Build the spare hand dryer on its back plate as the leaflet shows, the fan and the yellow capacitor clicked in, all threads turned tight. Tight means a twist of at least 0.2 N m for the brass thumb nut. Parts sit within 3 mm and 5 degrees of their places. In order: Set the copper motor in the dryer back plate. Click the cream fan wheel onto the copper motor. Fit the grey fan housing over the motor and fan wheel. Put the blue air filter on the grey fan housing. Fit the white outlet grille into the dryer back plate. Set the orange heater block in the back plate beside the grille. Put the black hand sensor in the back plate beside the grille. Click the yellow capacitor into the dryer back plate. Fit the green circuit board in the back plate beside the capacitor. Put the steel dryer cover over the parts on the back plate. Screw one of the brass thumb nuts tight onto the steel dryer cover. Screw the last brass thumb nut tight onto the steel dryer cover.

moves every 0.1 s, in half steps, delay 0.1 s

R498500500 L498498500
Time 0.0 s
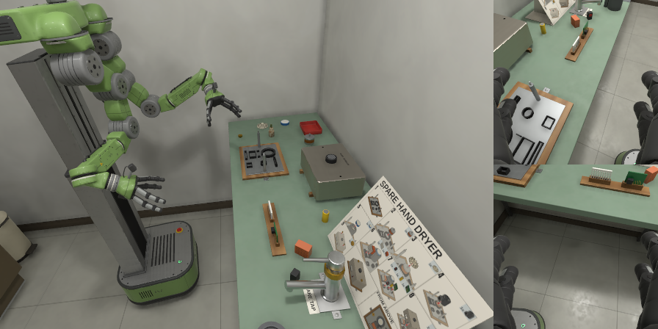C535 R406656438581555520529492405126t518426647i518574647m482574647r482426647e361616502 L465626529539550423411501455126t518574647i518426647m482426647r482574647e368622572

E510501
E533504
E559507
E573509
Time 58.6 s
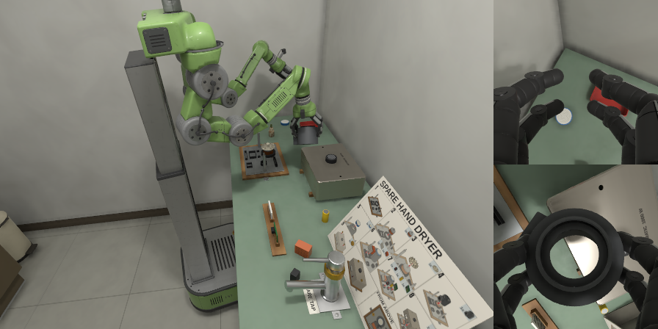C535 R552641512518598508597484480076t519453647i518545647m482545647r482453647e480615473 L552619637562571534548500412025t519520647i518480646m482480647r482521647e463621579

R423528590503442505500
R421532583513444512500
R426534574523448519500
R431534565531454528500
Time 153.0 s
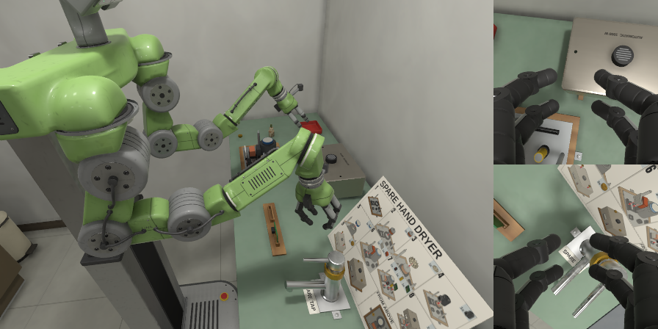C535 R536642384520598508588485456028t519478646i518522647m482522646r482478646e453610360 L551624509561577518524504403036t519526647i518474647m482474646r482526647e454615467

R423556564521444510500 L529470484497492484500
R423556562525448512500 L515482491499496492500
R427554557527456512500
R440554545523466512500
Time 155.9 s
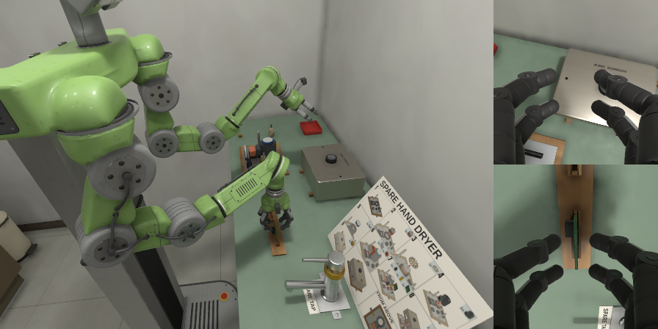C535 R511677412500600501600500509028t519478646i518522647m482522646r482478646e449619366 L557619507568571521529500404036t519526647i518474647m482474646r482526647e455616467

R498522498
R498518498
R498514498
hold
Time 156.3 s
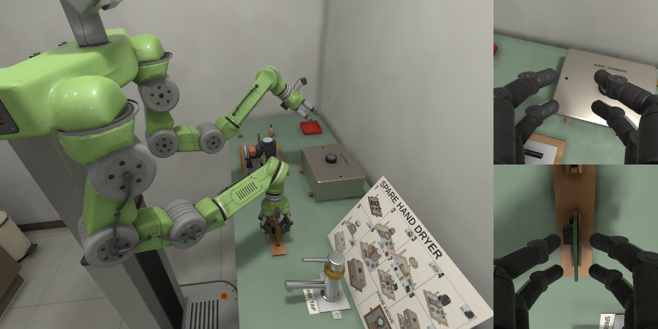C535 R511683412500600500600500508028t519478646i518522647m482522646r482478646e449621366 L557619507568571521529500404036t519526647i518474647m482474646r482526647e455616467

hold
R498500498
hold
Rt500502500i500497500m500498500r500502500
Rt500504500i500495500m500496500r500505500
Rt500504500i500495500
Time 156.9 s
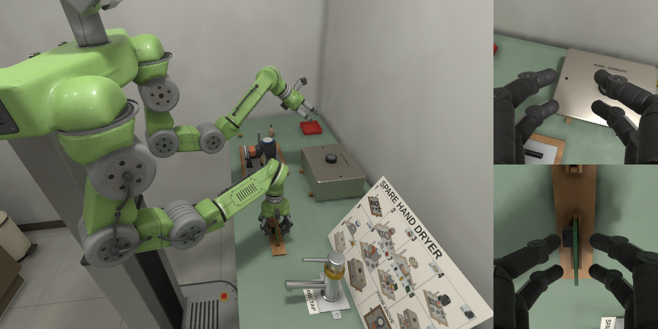C535 R511684412500600500600500508027t519479646i518521647m482521646r482478646e449622366 L557619507568571520529500404036t519526647i518474647m482474646r482526647e455616467

Rt500504500i500495500m500496500r500505500
Rt500504500i500495500m500496500r500505500
Rt500504500i500495500m500496500r500505500
Rt500504500i500495500m500496500r500505500
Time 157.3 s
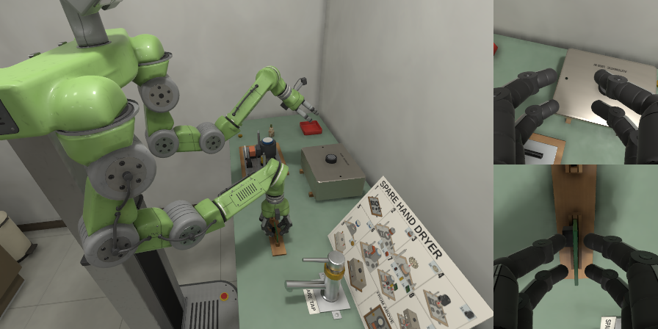C535 R511684412500600500600500508015t519484646i518515647m482517646r482484647e449622366 L557619507568571520529500404036t519526647i518474647m482474646r482526647e455616467

Rt500504500i500495500m500496500r500505500
Rt500504500i500495500m500496500r500505500
Rt500504500i500495500m500496500r500505500
Rt500504500i500495500m500496500r500505500
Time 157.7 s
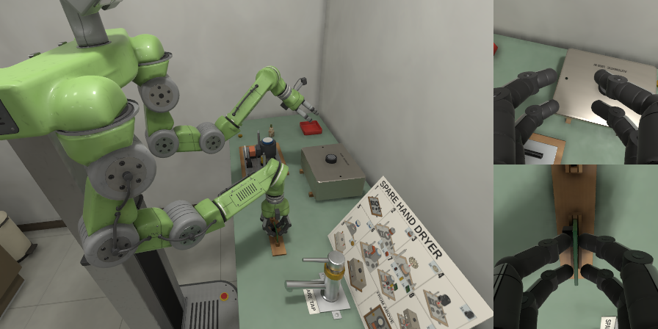C535 R511684412500600500600500508004t519489646i518509647m482512646r482490647e449622366 L557619507568571520529500404036t519526647i518474647m482474646r482526647e455616467

Rt500504500i500499499m500496500r500500499
Rt500499500m500495500r500500499
Rt500503498i500492497m500495498r500507497
Rt500509496i500484494m500489495r500516494
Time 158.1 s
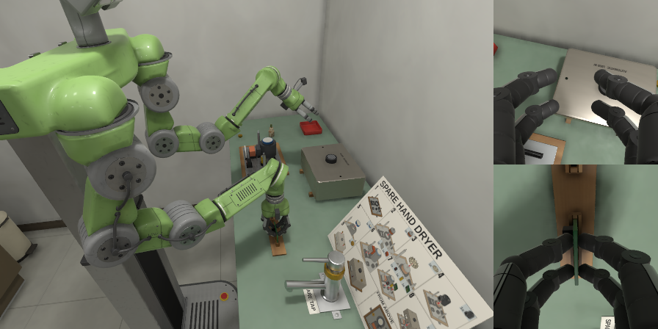C535 R511684412500600500600500508002t519491647i518509647m482509647r482491647e449622366 L557619507568571521529500404036t519526647i518474647m482474646r482526647e455616467

Rt500514494i500479490m500483491r500522490
Rt500514493i500479489m500482490r500521489
hold
hold
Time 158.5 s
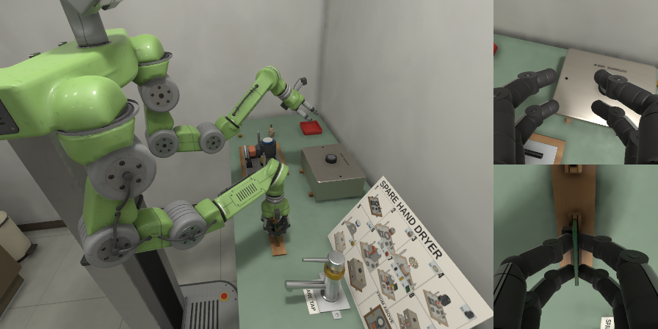C535 R511684412500600500600500508000t519493646i518507647m482508646r482493646e449622366 L557619507568571520529500404036t519526647i518474647m482474646r482526647e455616467

R498478500r500520490
R500456500
R511440507504502494500
R525440512511506487500
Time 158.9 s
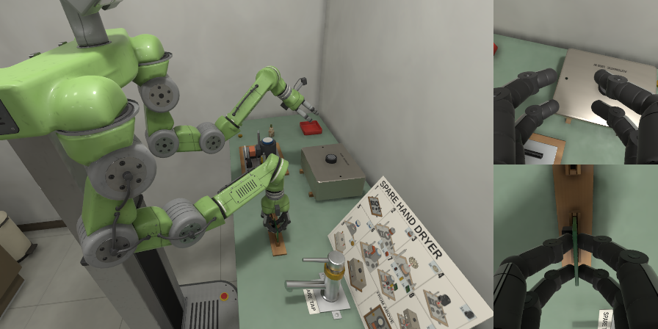C535 R512678412501600500600499508000t519493646i518507647m482508646r482493646e449620366 L557619507568571520529500404036t519526647i518474647m482474646r482526647e455616467

R542452521520512475500
R558468531529518464500
R567476537535522461500
R573476540535524463500
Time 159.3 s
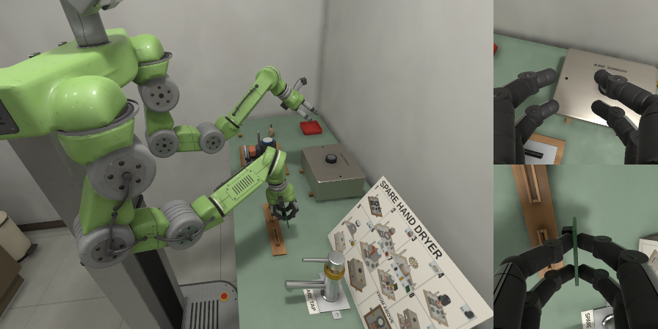C535 R524668419524595518597476494000t519493646i518507647m482508646r482493646e447621364 L557619507568571520529500404036t519526647i518474647m482474646r482526647e455616467

R577474542535524467500
R577476544532522472500
R567478539526516478500
R554482530520510481500
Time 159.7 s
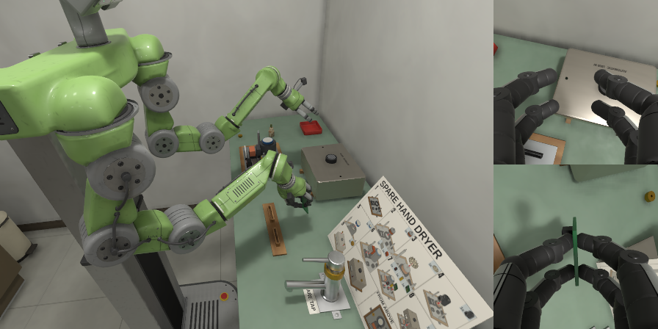C535 R541663428545583532589462473000t519493646i518507647m482508646r482493646e449624366 L557619507568571521529500404036t519526647i518474647m482474646r482526647e455616467

R531490516511506489500
hold
R498498498502500498500
hold
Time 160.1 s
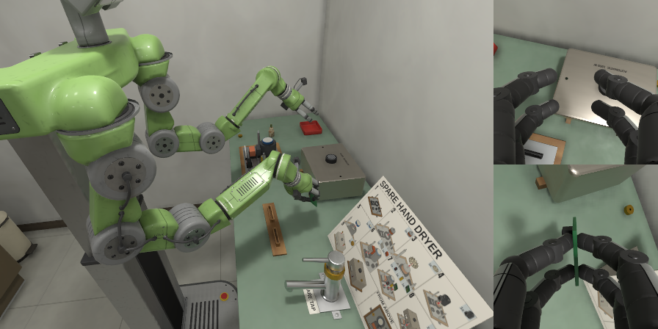C535 R545662431550579534586459469000t519493646i518507647m482508646r482493646e451625367 L557619507568571520529500404036t519526647i518474647m482474646r482526647e455616467

hold
B500500501
B502502507
B506505519
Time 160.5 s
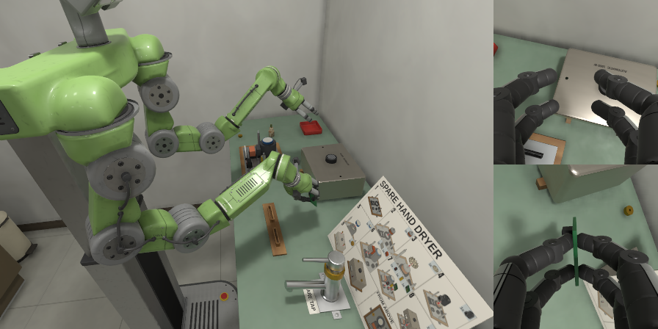C535 R545662431550579535586459469000t519493646i518507647m482508646r482493646e450625366 L556619507568571521529500404036t519526647i518474647m482474646r482526647e455616467

B510508532
B513511545
B516514556
L499500504 B519517566
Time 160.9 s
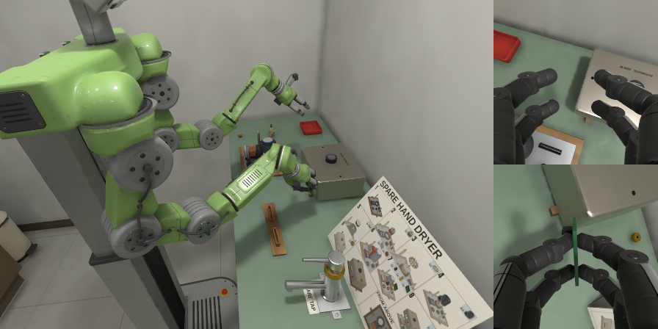C535 R545662453545579541589459480000t519493646i518507647m482508646r482493646e460625377 L547619530564571529541500409036t519526647i518474647m482474646r482526647e452616478

B521519572
B521520577
B521520578
B521519576
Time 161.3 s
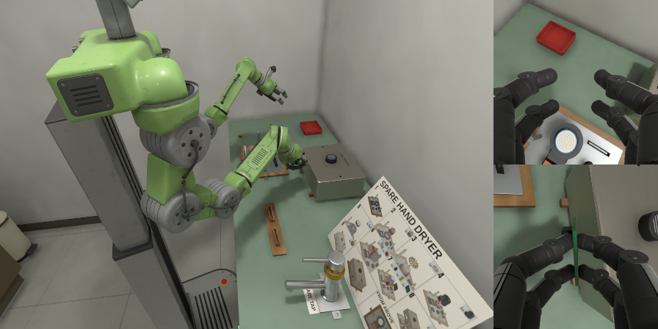C535 R540662486536579549591459497000t519493646i518507647m482508646r482493646e469625392 L527619562558571541558500418036t519526647i518474647m482474646r482526647e445616490

B521519572
B519517566
B516515557
B513511547
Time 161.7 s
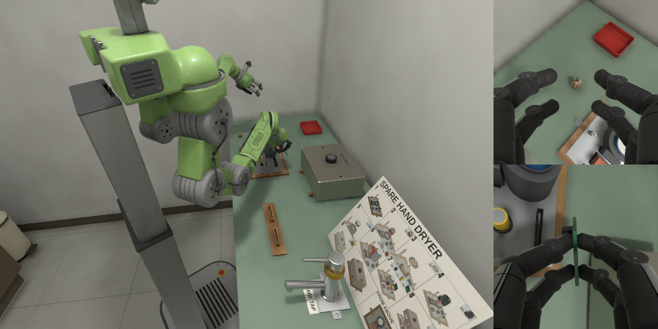C535 R527662520526579555590459516000t519493646i518507647m482508646r482493646e477625414 L499619592548571552573500432036t519526647i518474647m482474646r482526647e433616504

B510508534
B506505521
hold
hold
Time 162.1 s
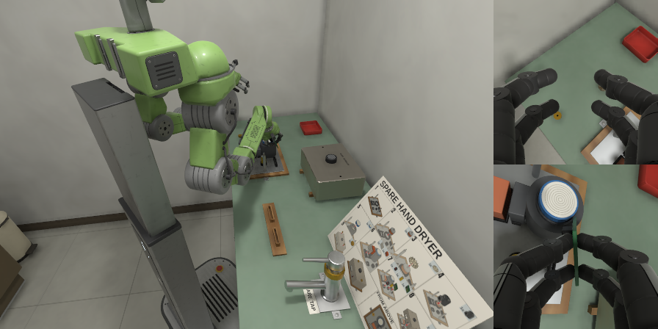C535 R520662533521579557588459524000t519493646i518507647m482508646r482493646e480625425 L485619602544571556579500438036t519526647i518474647m482474646r482526647e426616511

Rm500481490r500519491
hold
hold
R501504498493504505500
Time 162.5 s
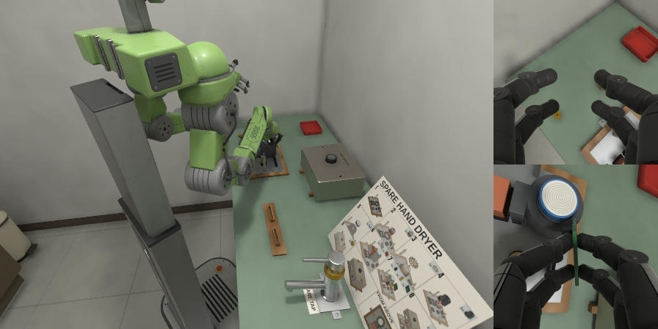C535 R520662532521579558588459524000t519493646i518507647m482508646r482493647e480625425 L486618601544571556579500438036t519526647i518474647m482474646r482526647e426616511

R505506494484506510500
R506508492477510515500
R505508494472514518500
R505510494467518522500
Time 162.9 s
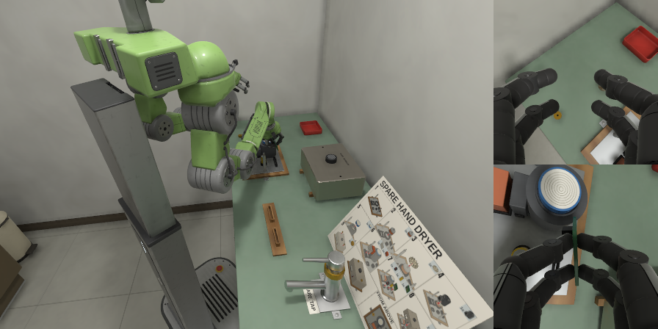C535 R521664531516589543593472523000t519493646i518507647m482508646r482493647e483621433 L485619602544571556579500438036t519526647i518474647m482474646r482526647e426616511

R507512495461520522500
R505514497458520522500 L500498497
R504514498458518520500
R503516500464516515500
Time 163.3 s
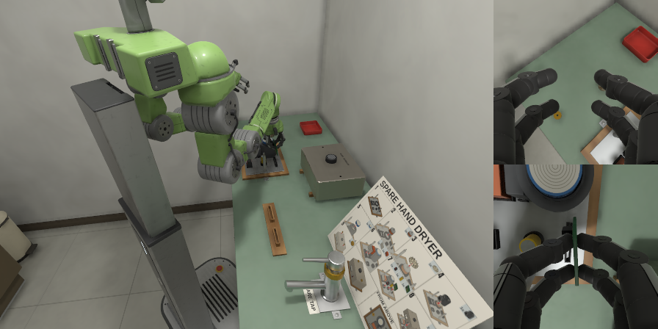C535 R522668530505599514599493514000t519493646i518507647m482508646r482493647e490610450 L486619602543571556579500438036t519526647i518474647m482474646r482526647e426616511

R501518498471514513500
R501524496484508507500
R499528494
R497520495500500500500
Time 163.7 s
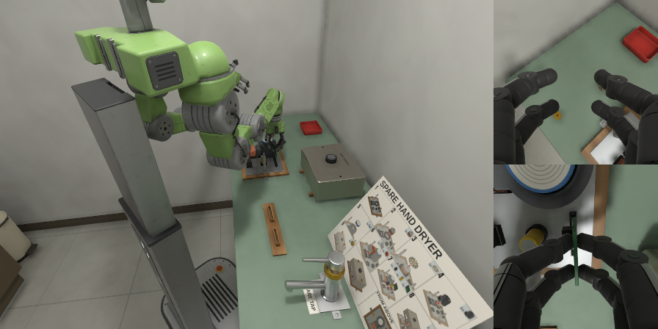C535 R522674530500600500600500508000t519493646i518507647m482508646r482493647e493605458 L486619602544571556579500438036t519526647i518474647m482474646r482526647e426616510

hold
R501498498
hold
R500500497
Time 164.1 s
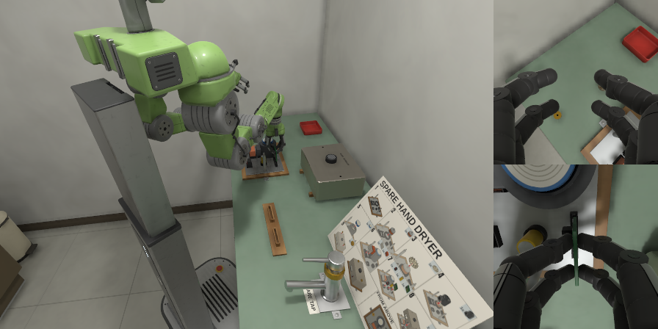C535 R522675530500600500600500508000t519493646i518507647m482508646r482493647e493605458 L485619602544571556579500438036t519526647i518474647m482474646r482526647e426616511

R498502496500502500500
R498506493500504500500
R498508493
R497510495
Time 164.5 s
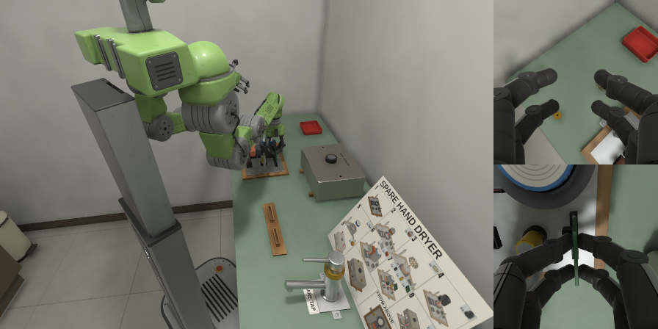C535 R522676530500600500600500507000t519493646i518507647m482508646r482493647e493606458 L486619602544571556579500438036t519526647i518474647m482474646r482526647e426616511

R498510496
R500512497
R500510497
R500510497
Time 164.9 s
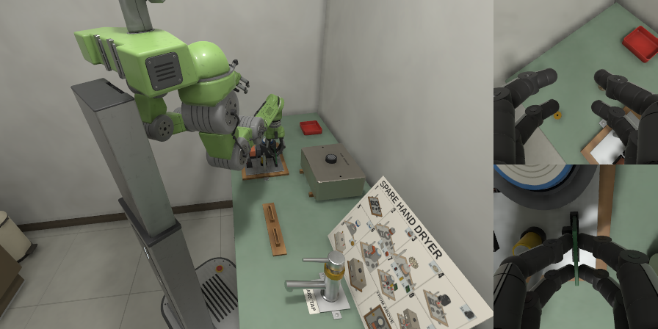C535 R522678529500600500600500507000t519493646i518507647m482508646r482493647e493607458 L485619602544571556579500438036t519526647i518474647m482474646r482526647e426616511

R500510497
R500510497
R500510497
R500508497
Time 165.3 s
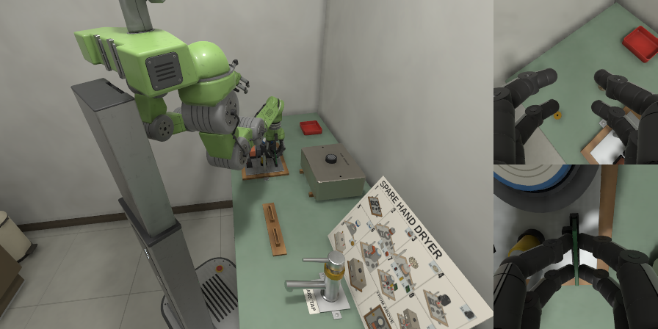C535 R522681529500600500600500506000t519493646i518507647m482508646r482493647e493608458 L485619602544571556579500438036t519526647i518474647m482474646r482526647e426616511

R500506497
R500504497
hold
Ri500480490m500481489
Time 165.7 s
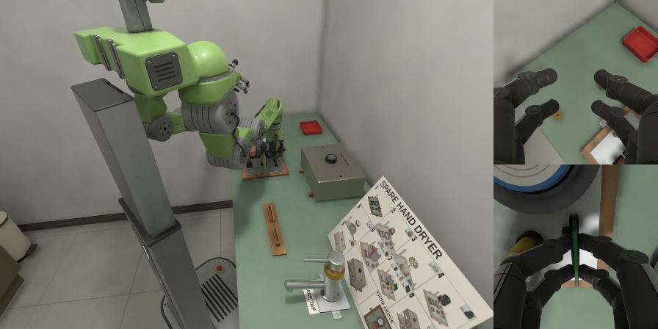C535 R522682529500600500600500507000t519493646i518507647m482508646r482493647e493608458 L485619602544571556579500438036t519526647i518474647m482474646r482526647e426616511

hold
Rt500512494i500481491r500518491
Rt500506497i500491496m500491496r500509496
Rt500499500i500500501m500500501r500501500
Ri500501500m500501500r500499500
Rt500499500i500501500m500501500r500499500
Rt500498499i500502499m500502499r500498499
Rt500497500i500503500m500503500r500497500
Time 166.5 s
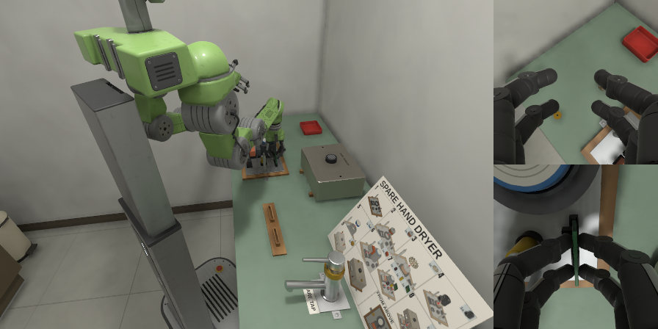C535 R522682530500600500600500507003t519490646i518509647m482510646r482491647e493608458 L485619602544571556579500438036t519526647i518474647m482474646r482526647e426616511

Rt500492500i500509499m500508500r500491499
Rt500494500i500507499m500506500r500493500
Rt500496500m500504500
Ri500502500
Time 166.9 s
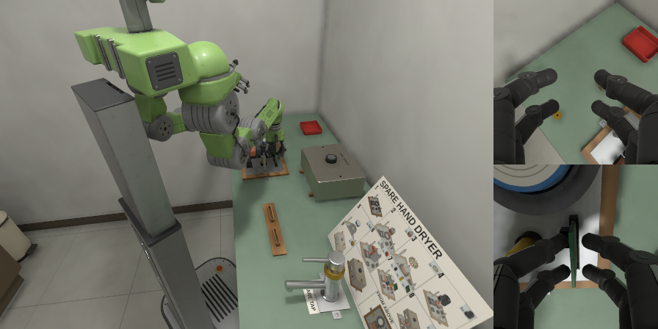C535 R522682530500600500600500507015t519484646i518515646m482515646r482485646e493608458 L486619602544571556579500438036t519526647i518474647m482474646r482526647e426616511

hold
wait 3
R500494497
R500486497
R500476497
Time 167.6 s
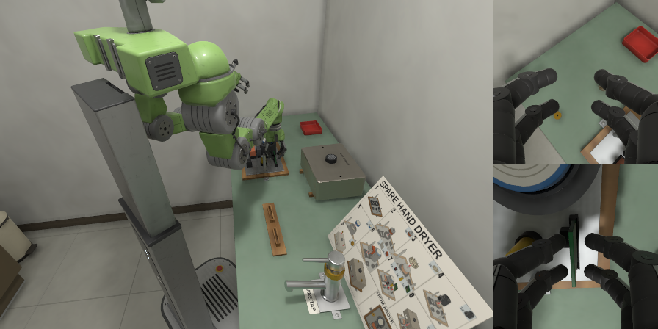C535 R522682530500600500600500507018t519483646i518517646m482517646r482483646e493608458 L486619602544571556579500438036t519526647i518474647m482474646r482526647e426616511

R500466497
R500460497
R500460497
R498472496
